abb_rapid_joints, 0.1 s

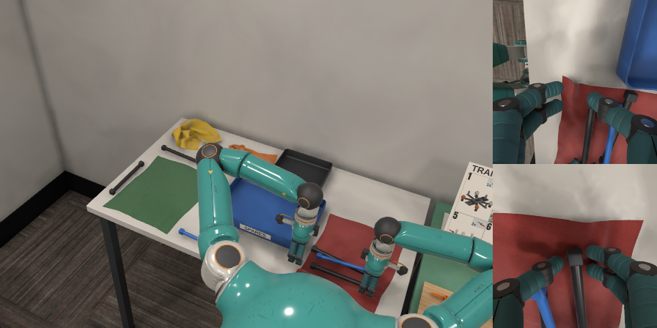R joints 117 64 -73 132 98 -87 -83, 376 -107 19, -1 0 -100, -100 5 1, 25, tips 0 -21 145, 12 20 147, -12 20 146. L joints 128 67 -71 136 -71 89 99, 342 107 80, 0 0 -100, 100 1 0, 26, tips 0 22 145, 12 -21 147, -12 -21 147. Torso joints 322. Base. Camera -567 -84 1163, 71 29 -64, 42 -91 5
T_ROB_R: MoveAbsJ [117.3,64.3,-73.2,132.1,97.6,-87.3,-82.6], vmax, fine, tool0;
T_ROB_R: g_MoveTo 24.7;
T_ROB_R: Set_thumb [0.0,-21.4,145.2];
T_ROB_R: Set_index [11.5,20.4,146.7];
T_ROB_R: Set_middle [-11.5,20.3,146.3];
T_ROB_L: MoveAbsJ [127.6,66.5,-70.9,136.0,-70.7,88.5,98.9], vmax, fine, tool0;
T_ROB_L: g_MoveTo 26.1;
T_ROB_L: Set_thumb [0.0,22.5,145.2];
T_ROB_L: Set_index [11.5,-20.7,146.7];
T_ROB_L: Set_middle [-11.5,-20.8,146.6];
Set_torso [321.8];
Set_base [0.0,0.0,0.0];

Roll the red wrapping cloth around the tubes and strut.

T_ROB_R: MoveAbsJ [117.8,64.2,-73.0,132.1,97.9,-87.7,-82.3], vmax, fine, tool0;
T_ROB_R: g_MoveTo 24.3;
T_ROB_R: Set_thumb [0.0,-21.7,145.1];
T_ROB_R: Set_index [11.5,20.2,146.7];
T_ROB_R: Set_middle [-11.5,20.3,146.4];
T_ROB_L: Set_thumb [0.0,22.4,145.0];
T_ROB_L: Set_index [11.5,-20.8,146.6];
T_ROB_L: Set_middle [-11.5,-20.9,146.6];
Set_base [0.0,-0.1,0.0];
